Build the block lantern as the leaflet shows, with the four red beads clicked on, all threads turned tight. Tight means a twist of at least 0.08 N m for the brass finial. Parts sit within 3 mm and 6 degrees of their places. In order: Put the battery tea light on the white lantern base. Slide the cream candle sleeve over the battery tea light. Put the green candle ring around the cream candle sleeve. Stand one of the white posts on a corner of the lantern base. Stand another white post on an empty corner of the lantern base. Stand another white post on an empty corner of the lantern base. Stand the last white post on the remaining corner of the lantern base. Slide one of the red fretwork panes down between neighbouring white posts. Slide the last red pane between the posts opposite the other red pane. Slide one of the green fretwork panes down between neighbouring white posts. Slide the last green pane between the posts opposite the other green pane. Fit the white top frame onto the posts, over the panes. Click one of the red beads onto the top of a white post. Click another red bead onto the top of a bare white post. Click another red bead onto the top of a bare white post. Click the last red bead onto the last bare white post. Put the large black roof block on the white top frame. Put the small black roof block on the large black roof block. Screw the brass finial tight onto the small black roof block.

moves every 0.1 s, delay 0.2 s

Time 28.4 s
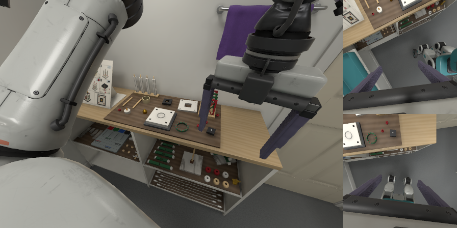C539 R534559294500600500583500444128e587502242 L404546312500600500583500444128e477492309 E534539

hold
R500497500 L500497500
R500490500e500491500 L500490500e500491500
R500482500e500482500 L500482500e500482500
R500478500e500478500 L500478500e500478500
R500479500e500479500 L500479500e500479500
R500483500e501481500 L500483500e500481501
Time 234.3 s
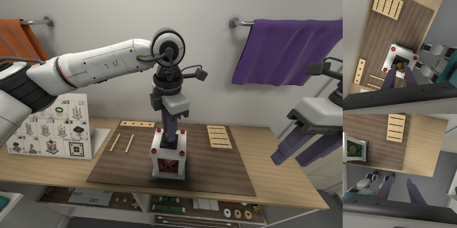C540 R573573286500600500600500492050e630530244 L497581314500600500542500409026e425530303 E504540

hold
hold
L500500500500499500500
L500500500500489500500
L500500500500476500500
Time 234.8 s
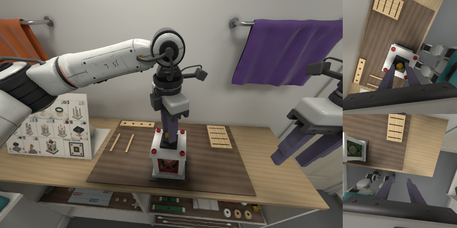C540 R573573286500600500600500492050e630530244 L497581314500600500543500410036e425530303 E504540

L500500500500462500500
L500500500500452500500e500493499
L500500500500447500500
L500500500500445500500
L500500500500446500500
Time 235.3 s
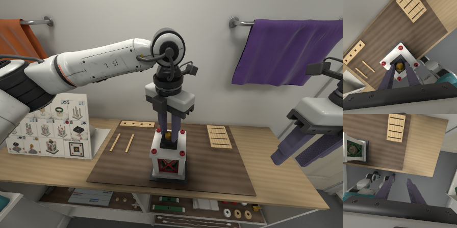C540 R573573286500600500600500492050e630529244 L498581314500600500584500445036e425528302 E504540

L500500500500446500500
L500500500500446500500
L500500500500446500500e499491498
L500500500500446500500
L500500500500445500500
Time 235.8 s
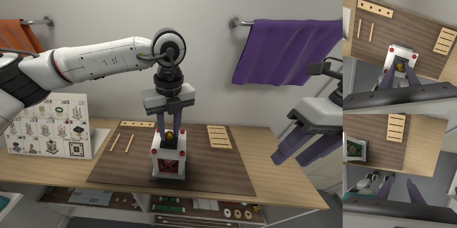C540 R573573286500600500600500492050e630529244 L497581314500600500590500544036e424526302 E504540

L500500500500445499500
L500500500500446499500
L500500500500446500500
L500499500500446500500
L500500500500446500500e499489497
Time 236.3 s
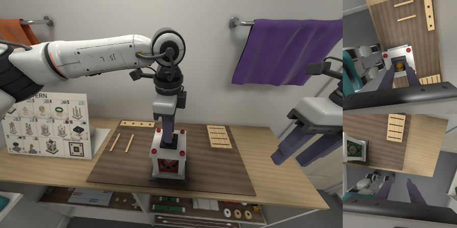C540 R573573286500600500600500492050e630529244 L498581314500600500508500600036e424522301 E504540

L500500500500446500500
L500500500500446500500
L500500500500446500500
L500500500500446500500
L500500500500446500500
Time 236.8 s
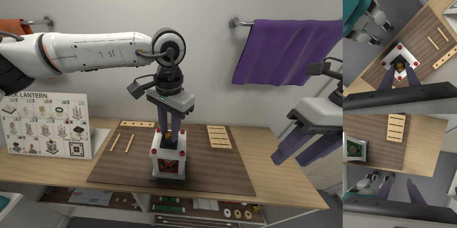C540 R573573286500600500600500492050e630529244 L498581314500600500419500558036e424517300 E504540

L500500500500446500500
L500499500500446500500
L500500500500446500500e502487495
L500500500500447500500
L500500500500457500500
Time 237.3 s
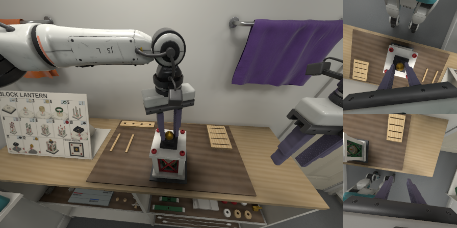C540 R573573286500600500600500492050e630530244 L497581314500600500408500460036e424513298 E504540

L500500500500470500464
L500500500500484500500
hold
L500500499500499500500
hold
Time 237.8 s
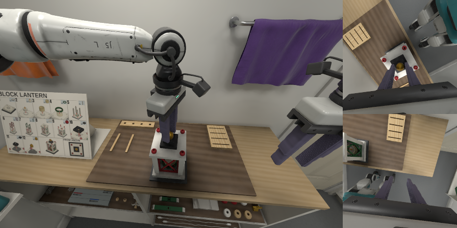C540 R573573286500600500600500492050e630529244 L497581314500600500455500411036e424508296 E504540

hold
L500500501500502500500
L500500500500512500500
L500500500500524500500
L500500500500538500500
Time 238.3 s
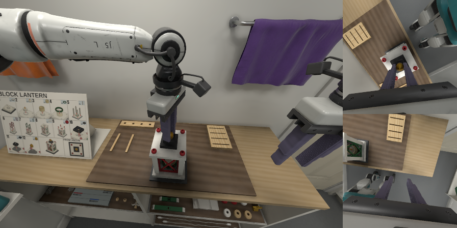C540 R573573286500600500600500492050e630529244 L497581314500600500455500411026e424508296 E504540

L500500500500549500500
L500500500500553500500
L500500500500554500500
L500500500500554500500
L500500500500554500500
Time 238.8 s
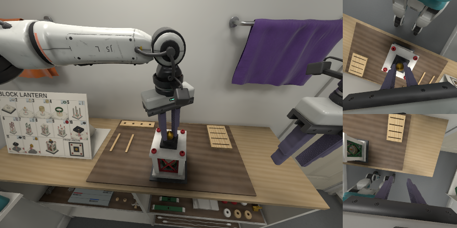C540 R573573286500600500600500492050e630529244 L497581314500600500406500465026e424512298 E504540

L500500500500554500500e500506502
L500500500500554500500
L500500500500554500500
L500500500500554500500
L500500500500554500500
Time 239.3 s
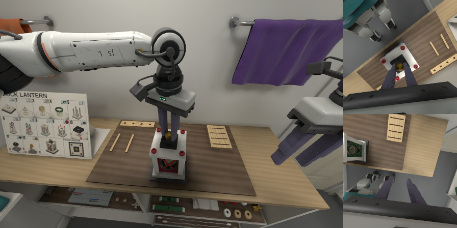C540 R573573286500600500600500492050e630529244 L498581314500600500422500563026e424517300 E504540

L500500500500554500500
L500500500500555500500
L500500500500555500500
L500500500500554500500e500504501
L500500500500554500500
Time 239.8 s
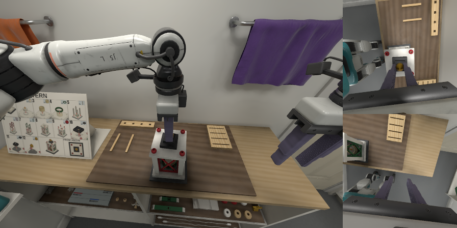C540 R573573286500600500600500492050e630529244 L497581314500600500514500599026e424522301 E504540

L500500500500554500500
L500500500500554500500
L500500500500554500500
L500500500500554500500
L500500500500555500500
